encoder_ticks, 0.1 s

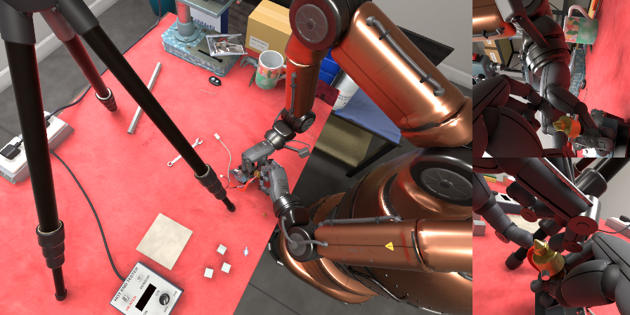R joints 106 47 0 126 -81 -69 26, 121 -475 814, 58 19 -79, 61 -74 28, 0, tips 12 45 101, 18 33 102, 4 28 97, -8 37 47. L joints -67 92 -6 72 -78 -59 0, 113 -456 864, -12 -69 -71, 83 32 -45, 9, tips 14 -23 91, 15 -54 92, 6 -37 56, -8 -35 50. Torso joints 141. Camera 358 -435 1466, -38 -15 -91, -49 87 6
3253,2587,2050,3477,1126,1262,2340,0,12,45,101,18,33,102,4,28,97,-8,37,47,1286,3099,1977,2868,1166,1376,2051,9,14,-23,91,15,-54,92,6,-37,56,-8,-35,50,141

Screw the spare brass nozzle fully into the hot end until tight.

3254,2586,2050,3477,1126,1261,2339,0,19,65,87,10,16,90,4,26,95,-8,36,47,1295,3097,1989,2880,1189,1384,2053,8,14,-25,91,15,-54,92,6,-37,61,-8,-34,55,141
